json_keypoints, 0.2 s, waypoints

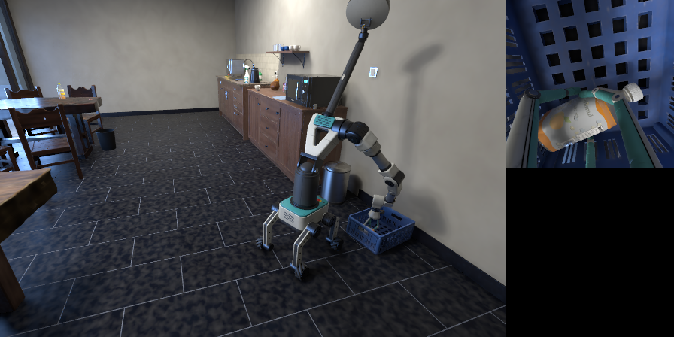R 530 -278 45, 0 1 -100, -79 -61 0, 63, tips 0 -28 197, -3 -16 195, -58 37 200. Base. Camera -1274 -912 1314, 61 69 -40, 75 -66 1
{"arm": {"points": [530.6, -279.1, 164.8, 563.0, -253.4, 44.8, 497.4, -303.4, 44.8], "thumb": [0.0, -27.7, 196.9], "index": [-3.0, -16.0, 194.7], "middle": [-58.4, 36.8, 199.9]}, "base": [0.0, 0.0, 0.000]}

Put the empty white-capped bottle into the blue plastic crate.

{"arm": {"points": [533.1, -279.7, 180.6, 561.0, -257.9, 60.7, 505.0, -300.7, 60.6], "thumb": [0.0, -34.3, 198.5], "index": [-9.5, -5.7, 195.8], "middle": [-49.1, 28.5, 200.4]}, "base": [0.0, -0.1, 0.000]}
